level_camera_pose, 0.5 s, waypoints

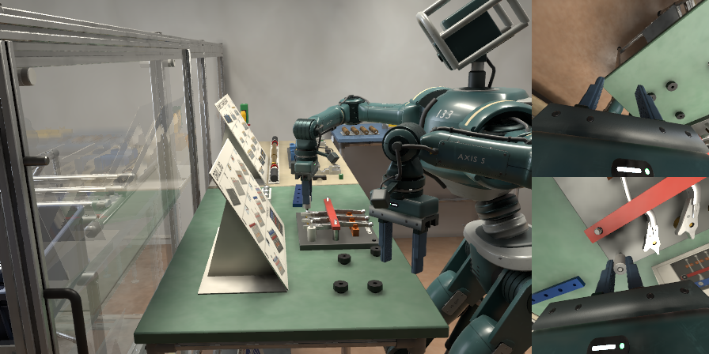R 108 425 1437, 0 100 1, -28 1 -96, 19. L 224 359 818, 0 100 0, -60 0 80, 56. Base. Camera 493, -1 24 97, 100 4 0
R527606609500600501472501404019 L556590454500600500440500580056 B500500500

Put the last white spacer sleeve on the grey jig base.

R527609609500600501472501404000
